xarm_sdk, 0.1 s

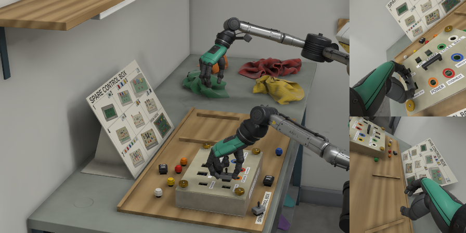R 662 -198 184, 0 -1 -100, 54 84 -1, 37, tips 15 21 124, 23 72 125, 6 73 125, -10 40 66, -21 39 60. L 483 359 115, -1 -1 -100, -100 -1 1, 30, tips 15 -24 124, 24 -69 126, 6 -69 125, -10 -42 56, -22 -41 51. Base. Camera 162 1782 898, 29 -88 -38, -95 -31 -2
right.set_servo_cartesian([662.0, -198.1, 183.9, -179.6, 0.0, 147.2])
right.set_gripper_position(325)
right.move_thumb(14.9, 21.0, 124.0)
right.move_index(23.5, 72.5, 125.5)
right.move_middle(6.3, 72.8, 125.1)
right.move_ring(-9.8, 40.1, 65.9)
right.move_little(-21.4, 38.9, 59.6)
left.set_servo_cartesian([482.6, 358.8, 115.1, 179.6, -0.6, -89.5])
left.set_gripper_position(263)
left.move_thumb(15.3, -24.1, 123.7)
left.move_index(23.5, -68.6, 125.5)
left.move_middle(6.2, -69.0, 125.2)
left.move_ring(-10.1, -42.3, 56.0)
left.move_little(-21.7, -41.2, 50.8)
base.move(0.0, 0.0, 0.0)

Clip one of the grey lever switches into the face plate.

right.set_servo_cartesian([662.1, -198.3, 184.8, -179.7, 0.1, 147.2])
right.set_gripper_position(326)
right.move_thumb(15.0, 20.9, 124.0)
right.move_index(23.4, 72.5, 125.5)
right.move_middle(6.3, 73.3, 125.0)
right.move_ring(-10.0, 40.2, 65.7)
right.move_little(-20.9, 39.0, 59.1)
left.set_servo_cartesian([482.9, 358.9, 107.7, 179.6, -0.2, -89.1])
left.set_gripper_position(135)
left.move_thumb(16.0, -34.6, 121.5)
left.move_index(22.6, -63.5, 124.7)
left.move_middle(6.1, -64.1, 124.1)
left.move_ring(-10.5, -41.8, 56.6)
left.move_little(-21.3, -41.2, 50.8)
base.move(0.1, 0.0, 0.0)
